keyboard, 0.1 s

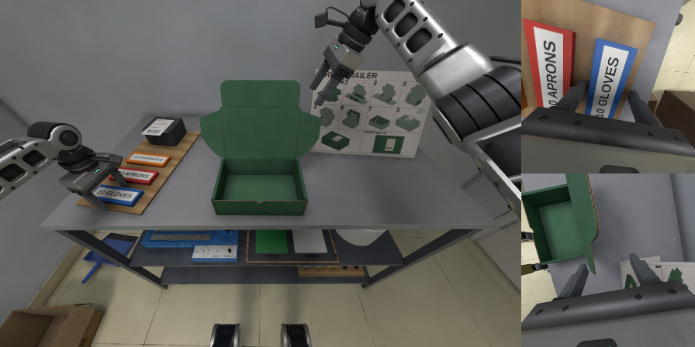R 159 191 504, -37 92 12, 2 -12 99, 75. L -450 426 324, 0 100 -1, -16 -1 -99, 76. Base. Head 0 46. Camera 452, 0 72 70, 100 0 0

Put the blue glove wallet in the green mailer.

L> x25
